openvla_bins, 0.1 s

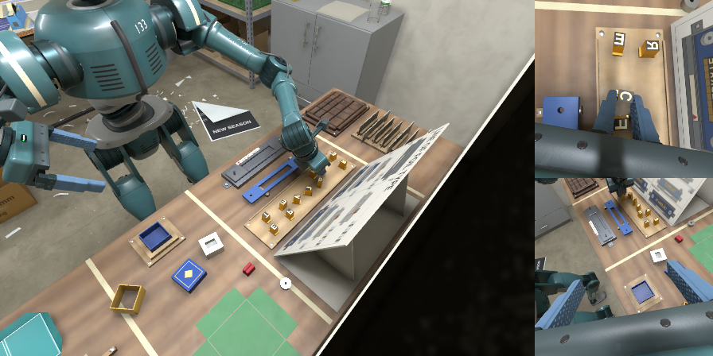R -327 -26 539, 65 18 74, 46 68 -57, 110. L 158 -30 881, 42 36 83, 54 64 -55, 20. Base. Camera 1534, 0 -65 -76

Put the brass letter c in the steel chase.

128 128 128 128 128 128 255 128 128 128 128 128 128 0 128 128 128
